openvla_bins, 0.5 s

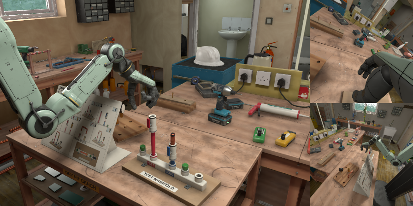R -54 7 1133, -1 93 36, 89 -15 42, 48, tips 19 23 148, 31 90 150, 8 90 150, -13 49 80. Base. Camera 1516, -2 -93 -37

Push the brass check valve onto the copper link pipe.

91 125 211 127 177 155 106 128 128 128 128 128 128 128 128 128 128 128 128 128 128 128
